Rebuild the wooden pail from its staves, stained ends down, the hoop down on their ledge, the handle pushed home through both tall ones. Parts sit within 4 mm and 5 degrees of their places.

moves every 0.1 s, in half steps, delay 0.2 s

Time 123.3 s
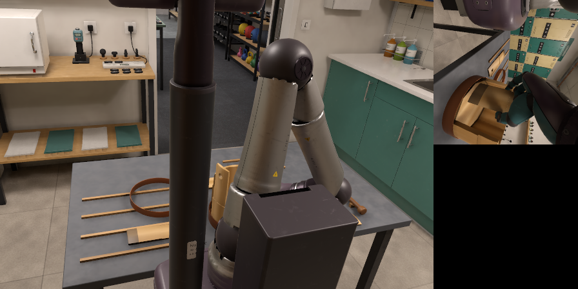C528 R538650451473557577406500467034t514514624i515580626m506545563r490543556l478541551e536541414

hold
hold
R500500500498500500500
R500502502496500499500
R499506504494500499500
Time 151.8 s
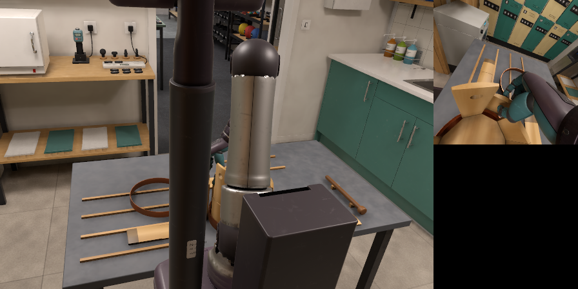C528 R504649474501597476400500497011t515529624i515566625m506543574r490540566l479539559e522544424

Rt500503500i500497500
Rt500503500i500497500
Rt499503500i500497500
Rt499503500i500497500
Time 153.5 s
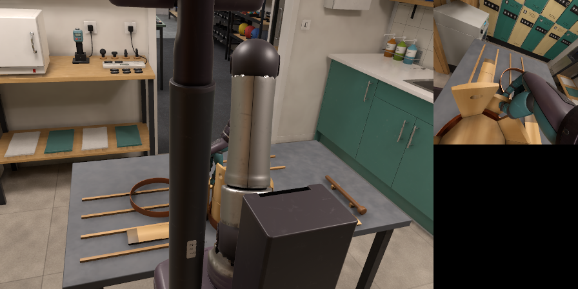C528 R504649474501597476400500497001t515536624i516559625m507544567r490540559l479540554e522544424

hold
R499498498
hold
hold
hold
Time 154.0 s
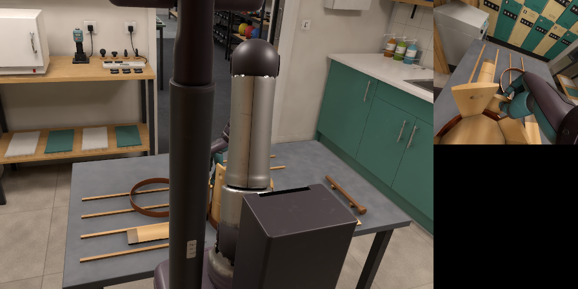C528 R504649474501597476400500497001t515536624i516559626m507544566r490541559l479541553e522544424

hold
R502486499500504500500
R504472499500506500500
R505462497501508502500
R505456497501510502500
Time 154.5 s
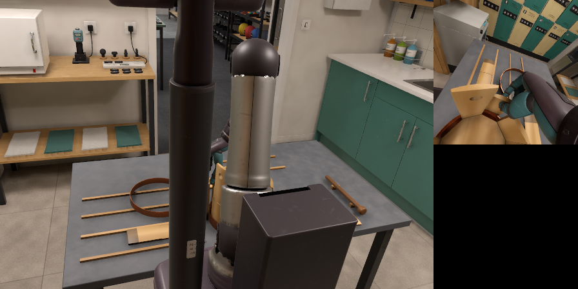C528 R504648474500597476400500498001t515536624i516559626m507544566r490541559l479541553e522543422

R505456497501512504500
R507458498500510502500
R513466499500508502500
R519476499
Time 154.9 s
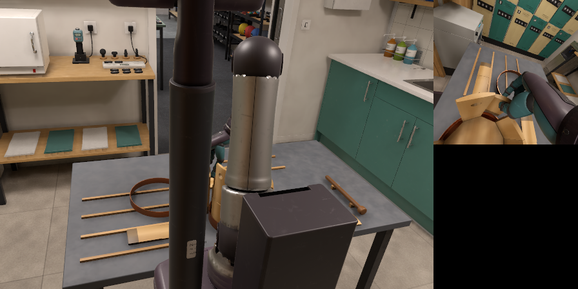C528 R504641474497597477400498504001t515536624i516559626m507544566r490541559l479541553e523541417

hold
R511494497
R505498497
hold
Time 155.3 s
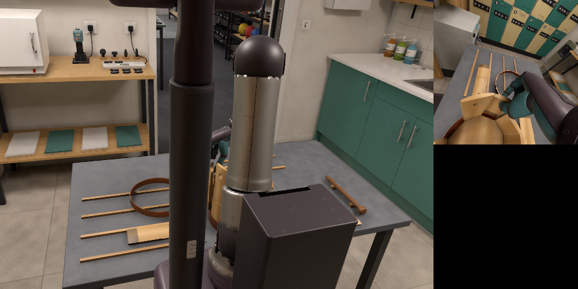C528 R506638474496597477400498506001t515536624i516559626m507544566r490541559l479541553e523541416

hold
R505504497
R509508498
R513512497
R513512497501500502500
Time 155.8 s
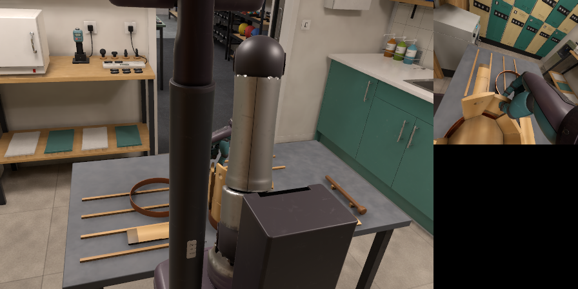C528 R507638474496597477400498506001t515536624i516559626m507544566r490541559l479541553e523541416

R511508499
hold
R502500499
hold
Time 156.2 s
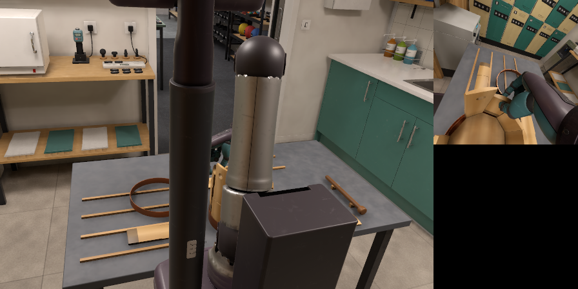C528 R508640474495597477400497506001t515536624i516559626m507544566r490541559l479541553e524541417

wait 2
R501500496
R501504496t502506499m500501499r499501499
R501508496
R500512498
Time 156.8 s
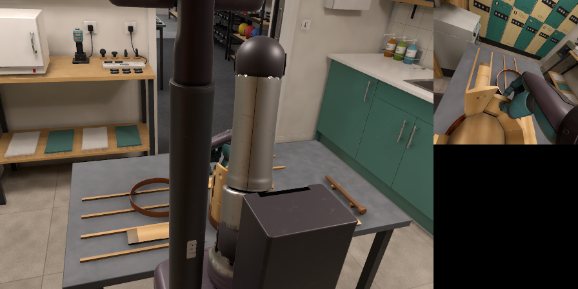C528 R508640474495597477400497506001t515536624i516559626m507544566r490541559l479541553e524541417

R500514498
R500514498
R500514498
R500514498
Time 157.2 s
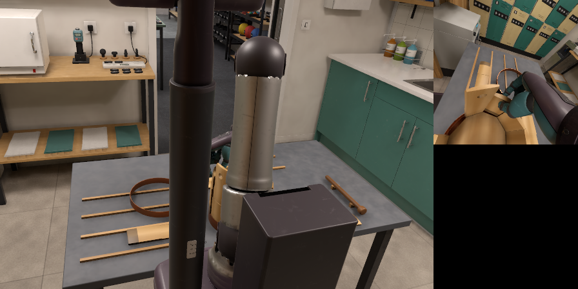C528 R508642474495597477400497506001t516536625i516559626m507545565r490542558l478541553e524542418

R500514498
R502514499
R502514499t499506498
R503514497
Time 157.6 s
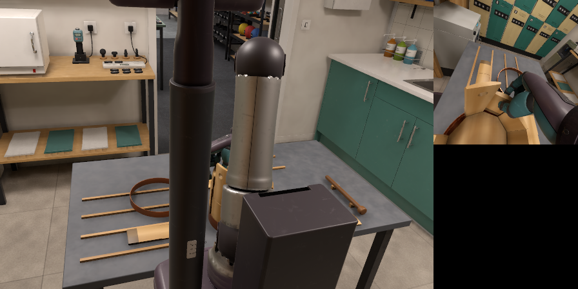C528 R508645474495597477400497506001t517536625i516559626m507545565r490542558l478541553e524542420

R501514496
R500498498
hold
hold
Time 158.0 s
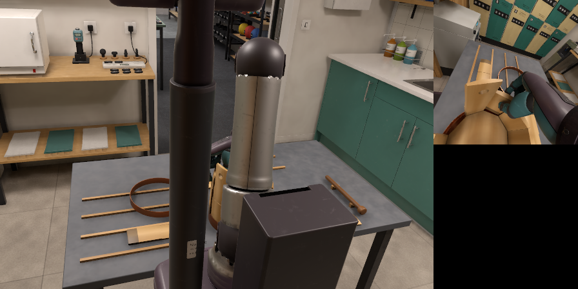C528 R509646474495597477400497506002t516535625i516558625m507545564r490542558l478541553e524542421

hold
hold
hold
hold
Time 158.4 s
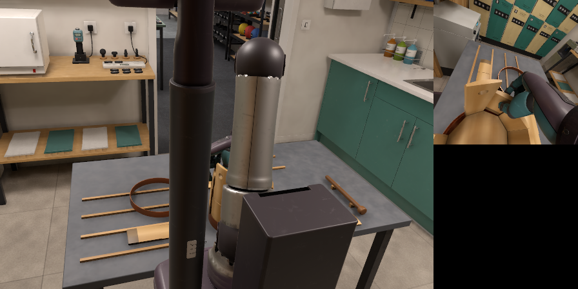C528 R509646474495597477400497506001t516535625i516559625m507545564r490542558l478541553e524542420

R501502496
R501506496
R499510496
R499514498
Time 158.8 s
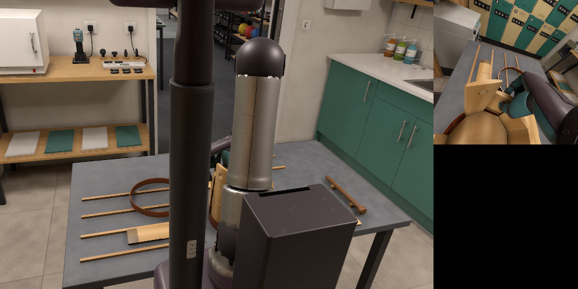C528 R508646474495597477400497506001t516535624i516559625m507545564r490542558l478541553e524542420

R499516498
R500498498
R502498499
hold
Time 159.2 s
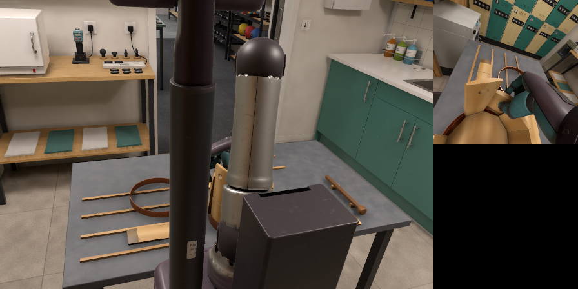C528 R508646474495597478400497506002t516535625i516558625m507545562r490542558l478541553e524543421

hold
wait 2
R500488498
R500478498
R500478498
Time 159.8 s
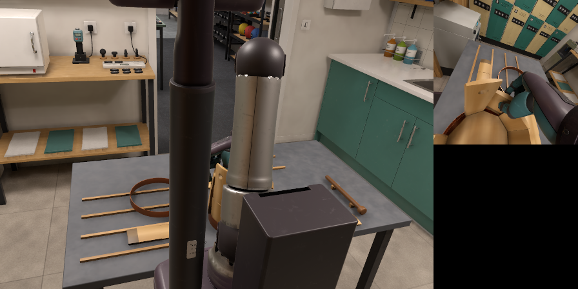C528 R508646474495597477400497506002t516535625i516559625m507545563r490542558l478541553e524542420

hold
hold
hold
hold
